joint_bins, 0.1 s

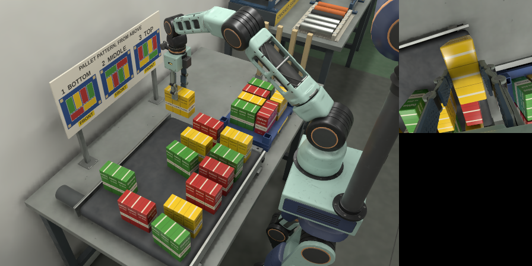R joints 6 49 -23 71 20 64 -23, 606 -205 176, -1 0 -100, -14 -99 0, 51. Torso joints 425. Base. Camera 56 843 1065, 29 -66 -69, -91 -41 0

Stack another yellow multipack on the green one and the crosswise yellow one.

137 127 128 127 128 129 119 69 128 128 128 128
